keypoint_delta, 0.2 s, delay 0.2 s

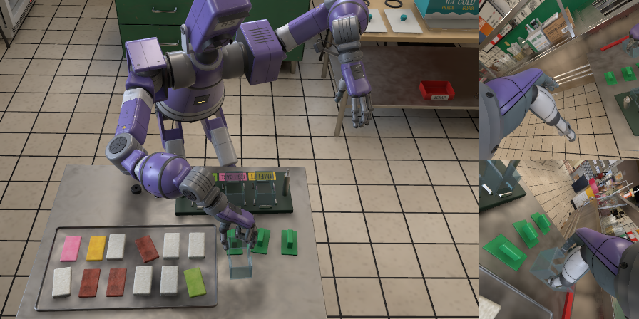R 29 1100 796, 3 94 -34, 100 0 9, 34, tips 15 13 124, 15 79 125, 6 45 63, -10 43 56. L 328 886 1107, 0 100 0, -34 0 94, 96, tips 15 12 123, 21 -106 124, 4 -106 125, -13 -107 122. Base. Camera 2019, 2 70 71, 100 -3 0

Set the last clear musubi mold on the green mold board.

R500500499515501502485500499t502515499i501484498m500500500r500501500 L500500499500500500500501500 B479435533
